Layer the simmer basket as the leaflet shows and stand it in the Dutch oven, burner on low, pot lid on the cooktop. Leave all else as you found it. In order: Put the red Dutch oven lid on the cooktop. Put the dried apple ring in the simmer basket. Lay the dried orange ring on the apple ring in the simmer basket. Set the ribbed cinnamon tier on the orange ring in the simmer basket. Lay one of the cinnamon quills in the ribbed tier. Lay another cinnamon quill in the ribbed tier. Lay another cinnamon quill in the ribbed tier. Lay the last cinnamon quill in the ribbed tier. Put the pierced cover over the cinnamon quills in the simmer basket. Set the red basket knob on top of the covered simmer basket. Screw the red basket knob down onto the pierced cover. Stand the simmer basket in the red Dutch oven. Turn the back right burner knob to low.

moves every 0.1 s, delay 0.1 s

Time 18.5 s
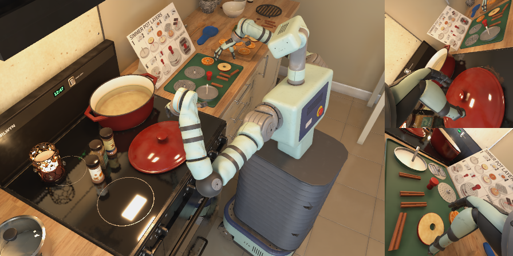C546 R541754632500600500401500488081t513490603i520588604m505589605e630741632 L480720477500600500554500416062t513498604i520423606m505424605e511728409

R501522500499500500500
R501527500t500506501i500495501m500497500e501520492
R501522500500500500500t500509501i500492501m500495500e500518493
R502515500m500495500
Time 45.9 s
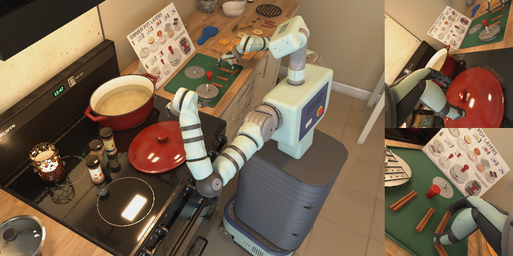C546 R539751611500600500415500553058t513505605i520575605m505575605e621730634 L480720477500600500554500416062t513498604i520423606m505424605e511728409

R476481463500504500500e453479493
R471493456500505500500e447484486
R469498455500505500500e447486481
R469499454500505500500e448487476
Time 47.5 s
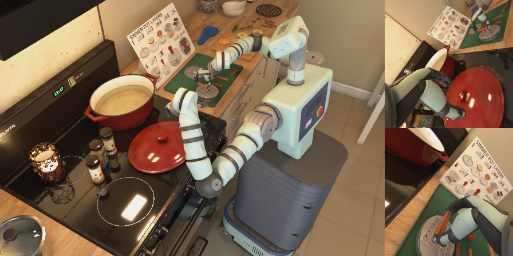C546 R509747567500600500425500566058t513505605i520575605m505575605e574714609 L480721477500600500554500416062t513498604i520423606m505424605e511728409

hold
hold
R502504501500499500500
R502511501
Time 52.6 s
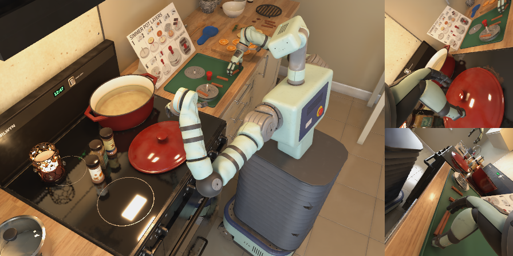C546 R554765620499600500429500430065t513501605i520577605m505578605e636748630 L480720477500600500554500416062t513498604i520423606m505424605e511728409

R501499500t500505500i500495500m500495500
Rt500505500i500495500m500495500
Rt500501500i500499500m500499500
Rt500505500i499498500m500498500
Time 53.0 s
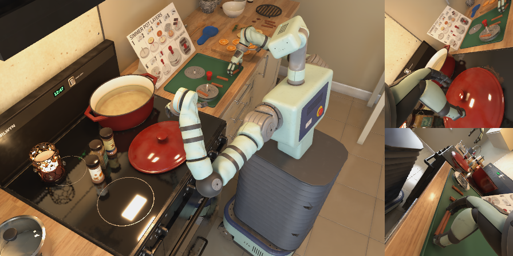C546 R554765620499600500429500430059t513503604i520574605m505575605e636748630 L480720477500600500554500416062t513498604i520423606m505424605e511728409

R501497499t501510500i499496500m500497499
R501489499t501513500i499495500m500495499
R501478499500501500500i500494500
R499464497500503500500t500512500i500493500m500494500e492481507
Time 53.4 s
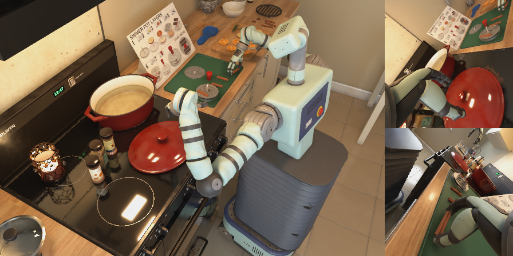C546 R554761619499600501429500430058t513504604i520574605m505574605e636745631 L480720477500600500554500416062t513498604i520423606m505424605e511728409

R494455492500507500500
R484459480499517500500
R475471469499527500500
R469484463500533500500e473487502
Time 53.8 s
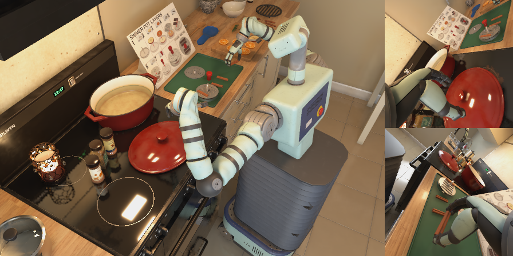C546 R547744611500600500413501450058t512504604i520574605m505574605e629735634 L480720477500600500554500416062t513498604i520423606m505424605e511728409

R466494460500535501500e465489499
R465498458500536501500e458486496
R465499458499536501500e450481492
R465500458499536502500e444476486
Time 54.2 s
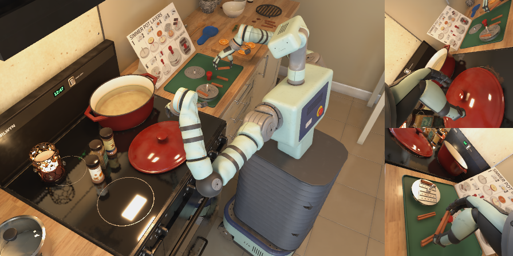C546 R532743594501600500400501502058t512504604i520574605m505574605e611727632 L480720477500600500554500416062t513498604i520423606m505424605e511728409

R466502458500536502500e439473478
R466504459500536501500e437469469
R468506461500534501500e441469463
R475505470501527501500e455476465
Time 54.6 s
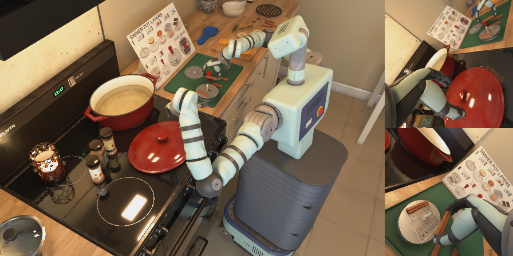C546 R517746576501600500415501553058t512504604i520574605m505574605e585713620 L480721477500600500554500416062t513498604i520423606m505424605e511728409

R485504480501518501500
R494501490500509501500
R500499498500502501500
hold
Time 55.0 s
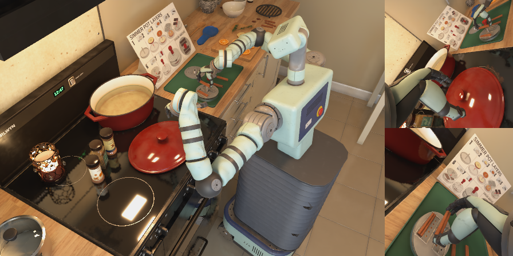C546 R512747571500600501425500566058t512504604i520574605m505574605e578709613 L480721477500600500554500416062t513498604i520423606m505424605e511728409

R501499500
hold
hold
hold
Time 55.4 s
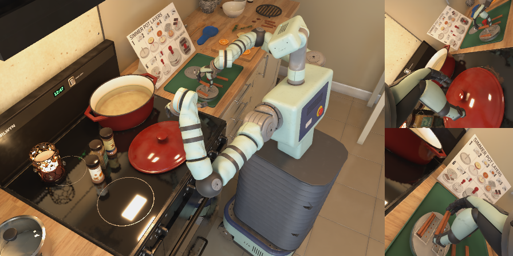C546 R512747571500600501425499566058t512504604i520574605m505574605e577709613 L480721477500600500554500416062t513498604i520423606m505424605e511728409

hold
hold
R502505500
R502512500500501500500
R502518500
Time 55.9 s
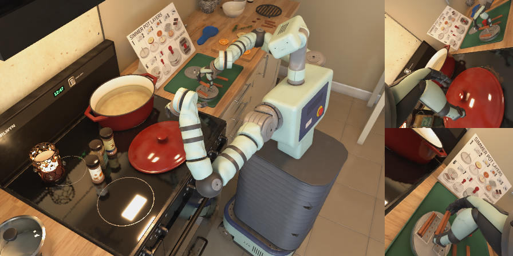C546 R512750571500600501425500566058t512504604i520574605m505574605e577711613 L480721477500600500554500416062t513498604i520423606m505424605e511728409

R502520500
R502517500
R502511501t501509500i499495500m500496499
R502505500t500503500i500498500m500498500
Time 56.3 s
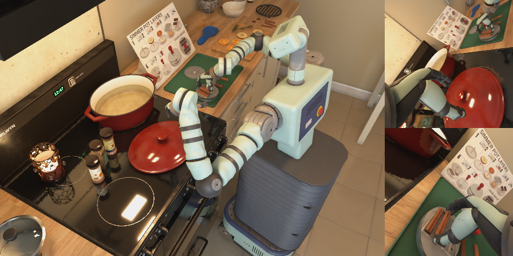C546 R512758571500600501425500567058t512504604i520574605m505574605e578716613 L480721477500600500554500416062t513498604i520423606m505424605e511728409

Rt500499500i500501500m500501500
R501499500t500499500
Rt500499500i500502500m500502500
Rt500498500i500503500m500503500
Rt500495500i500506500m500505500
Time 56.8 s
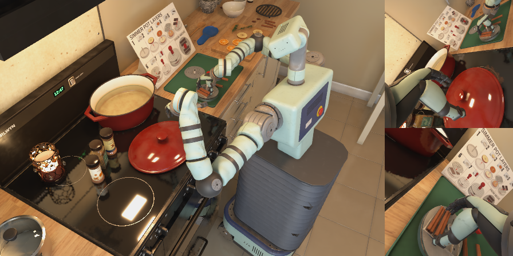C546 R512758571500600501425500567062t512502604i520576605m505576605e578717613 L480721477500600500554500416062t513498604i520423606m505424605e511728409

Rt500496500i500504500
hold
hold
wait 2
R502489500
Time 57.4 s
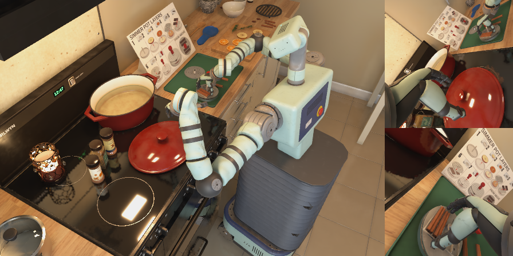C546 R512758571500600501425500567070t512497604i520580605m505580605e578716613 L480721477500600500554500416062t513498604i520423606m505424605e511728409

R504481503500499500500t500498500i500503500m500503500
R515483516500494500500e518501518
R526488530499488500500
R532495539499486500500
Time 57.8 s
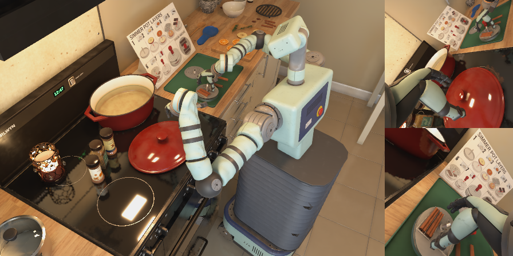C546 R516753575500600500421500562075t512496604i521583605m505583605e586716621 L480721476500600500554500416062t513498604i520423606m505424605e511728409

R532499539500485500500
R526500530500488500500
R517500518500493500500
R508500508500497499500
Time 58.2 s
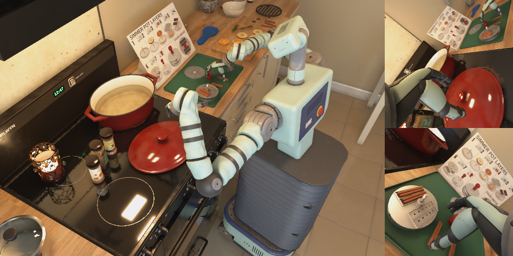C546 R528752590499600500411499545075t512495604i520583605m505583605e604722631 L480720477500600500554500416062t513498604i520423606m505424605e511728409

hold
hold
hold
R502498501
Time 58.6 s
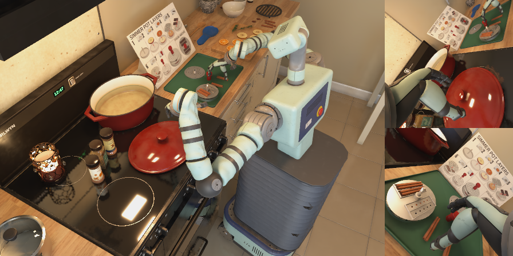C546 R529753591500600499410500544075t512495604i520583605m505583605e605722631 L480721477500600500554500416062t513498604i520423606m505424605e511728409

hold
hold
hold
R501505500
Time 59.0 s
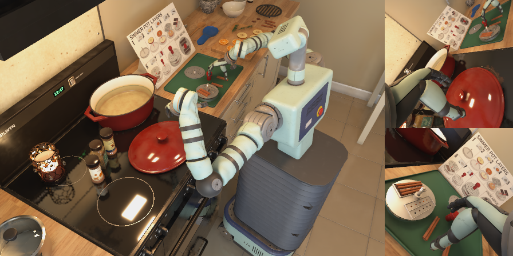C546 R529752591500600499410500544075t512495604i520583605m505583605e605722631 L480721477500600500554500416062t513498604i520423606m505424605e511728409

R501512500501499500500
R502520500
R502525500t501504500i500496500m500497500e504524497
R502521501t501506500i500494500m500495500
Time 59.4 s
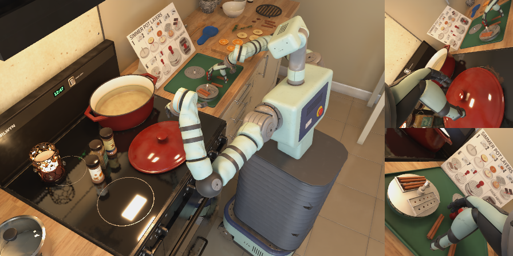C546 R529761591500600500410500543074t512496604i520582605m505583605e606729630 L480721477500600500554500416062t513498604i520423606m505424605e511728409

R502514501m500495500
R501506500t500506500i500495500m500495500
Rt500506500i500494500m500495500
R501499499t500506500i500494500m500495500
